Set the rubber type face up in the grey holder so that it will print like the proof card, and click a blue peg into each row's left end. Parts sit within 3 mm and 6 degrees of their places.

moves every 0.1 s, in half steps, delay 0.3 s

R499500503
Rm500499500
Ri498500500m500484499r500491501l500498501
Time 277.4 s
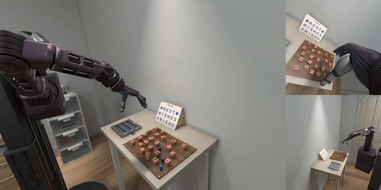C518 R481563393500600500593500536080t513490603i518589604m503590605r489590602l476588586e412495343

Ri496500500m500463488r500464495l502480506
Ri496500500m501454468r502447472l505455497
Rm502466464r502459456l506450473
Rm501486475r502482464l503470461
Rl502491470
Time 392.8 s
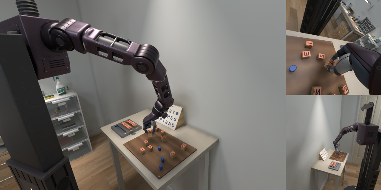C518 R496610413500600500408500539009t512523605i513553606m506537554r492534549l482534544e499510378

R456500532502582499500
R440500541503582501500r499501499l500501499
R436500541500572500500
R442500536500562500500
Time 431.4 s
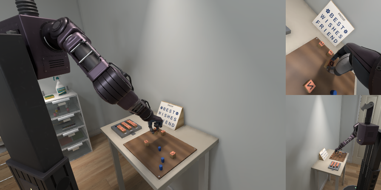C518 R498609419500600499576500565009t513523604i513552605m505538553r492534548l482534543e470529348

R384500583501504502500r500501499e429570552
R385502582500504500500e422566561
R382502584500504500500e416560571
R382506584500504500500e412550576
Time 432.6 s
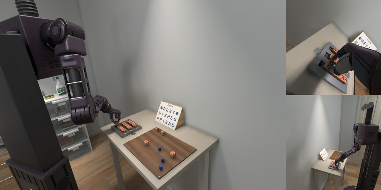C518 R442612459501600499581500559009t513523604i513553605m505538553r491536547l482535543e432557379

R500512500502498499500
R502524499503496498500
R502528499
R500526500
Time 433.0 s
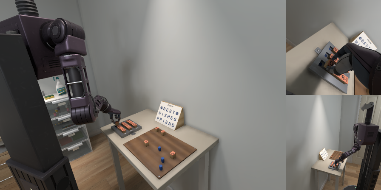C518 R442613459500600500581500559009t513523604i513553605m505538553r491536547l482535543e432557379

R500518500
R501510497
hold
hold
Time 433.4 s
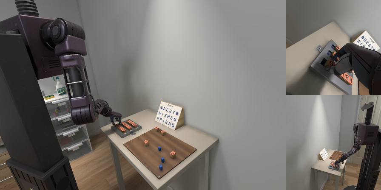C518 R442618459501600501580499560009t513523604i513553605m505538553r491536547l482535543e432557379

R500500500499500498500t500512496
hold
hold
hold
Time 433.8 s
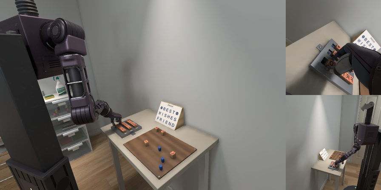C518 R443619459501600501580498560009t513523604i513553605m505538553r491536547l482535543e432557378

hold
R500500500
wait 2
Rt500506499i501494499
Rt499500500i500499500
Rt500498500i500502500
R500502500t500496500i500504500
Rt500496500i500504500
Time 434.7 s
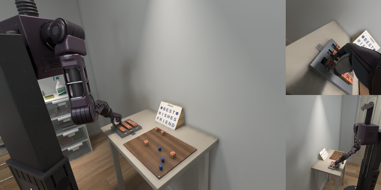C518 R443619459502600501580498560011t513522604i513553606m505538553r491536547l482535543e432557378

Ri500505500m500500501r500500501l500500501
Rt499500500m500499505r500500503l500500502
Rt500501500m500500505r500499503l500499502
R498492501t500501500m500500505r500498505l501498505
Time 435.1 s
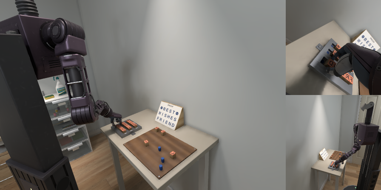C518 R443619458502600501580498560017t513518604i513558606m505538553r492536547l482535543e432557378

R498478501499500503500m500500505r500499504
R508470493498500504500l500500503
R522470478497502502500r500500502l500500502
R546474455498504501500t500502500i500496499m500500501r500500502
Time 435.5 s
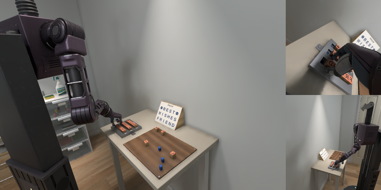C518 R443617458501600501580499560017t513519604i513560606m505537560r492534553l482533548e432557378

R569480431500504500500t500507499i500491498m500500499r500500501l501500500e553474431
R583488416500504500500t500502500i500497500m500500501r500500501l500500501e563464420
R590494407500506500500t500505499i500495499m500500499r500500499l500500499e564454419
R589498410500506500500t500498501i500503501m500500501r500500501l500500501e558450425
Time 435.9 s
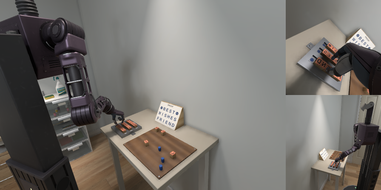C518 R452612450500600500581500559012t513521604i513556605m505537561r492534555l482533550e439554369

R587500414499506498500e554444432
R589500410499506498500e553440435
R587500411500506500500e548436443
R587502411500506500500e545436449
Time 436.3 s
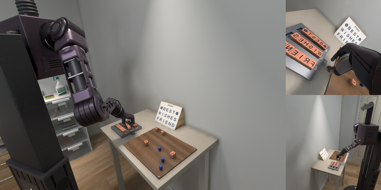C518 R470611430500600500583500555012t513522605i513556605m505537562r492534555l482533550e451544353

R587504411499506498500e539438459
R589510410499506498500
R590514412500506500500
R578516423500506500500
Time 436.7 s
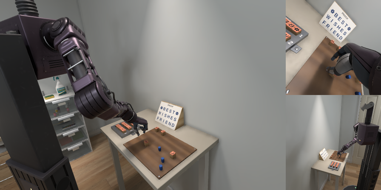C518 R491611409500600500586500551013t513521605i513557606m505537562r492534556l482533551e461531342

R557514442
R532508468499502498500
hold
R500500500
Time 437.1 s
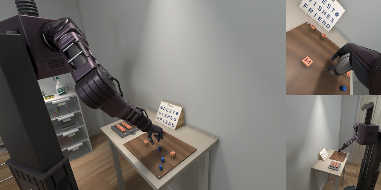C518 R505615394499600500587500549013t513521605i513557606m505537562r492534556l482533551e465524339

hold
hold
hold
R499500503
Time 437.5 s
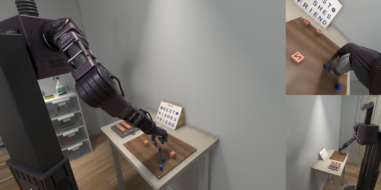C518 R506615393500600500587500549013t513521605i513557606m505537562r492534556l482533551e465524339

hold
R498500504
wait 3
R498508501
R498518501t500507500i500494500
R499522503
